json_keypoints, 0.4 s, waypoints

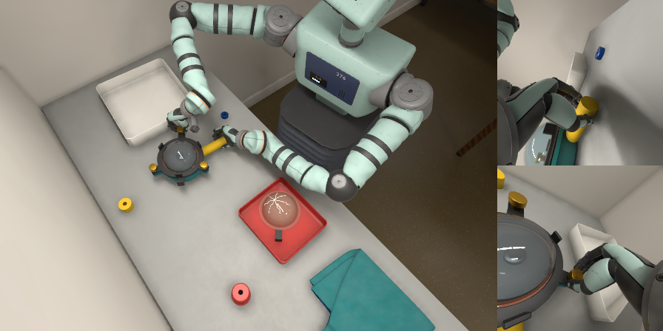R 497 -323 87, 0 0 -100, 44 -90 0, 19, tips 12 23 105, 17 54 105, 3 54 105. L 411 -214 23, 36 -39 -84, 19 92 -35, 25, tips 12 -20 104, 17 -58 105, 2 -58 105. Base. Camera 816 268 979, -37 -31 -88, -66 75 1
{"right": {"points": [497.1, -323.5, 207.4, 488.6, -306.0, 87.4, 505.8, -340.7, 87.4], "thumb": [12.3, 23.0, 104.6], "index": [17.4, 54.5, 104.8], "middle": [3.5, 54.4, 105.2]}, "left": {"points": [367.7, -166.6, 124.1, 415.6, -193.1, 14.9, 407.0, -234.8, 30.7], "thumb": [11.5, -20.0, 104.1], "index": [16.8, -57.8, 105.0], "middle": [1.8, -58.2, 105.0]}, "base": [0.0, 0.0, 0.000]}

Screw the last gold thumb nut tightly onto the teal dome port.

{"right": {"points": [497.3, -323.7, 206.5, 485.2, -308.7, 86.6, 509.1, -338.1, 86.5], "thumb": [12.4, 22.1, 104.6], "index": [17.4, 55.6, 104.8], "middle": [3.4, 55.4, 105.2]}, "left": {"points": [368.1, -167.0, 123.7, 414.4, -199.9, 16.9, 408.9, -227.9, 27.5], "thumb": [21.2, -71.5, 68.0], "index": [17.4, -18.8, 82.9], "middle": [4.5, -33.3, 92.0]}, "base": [-0.1, 0.0, 0.000]}
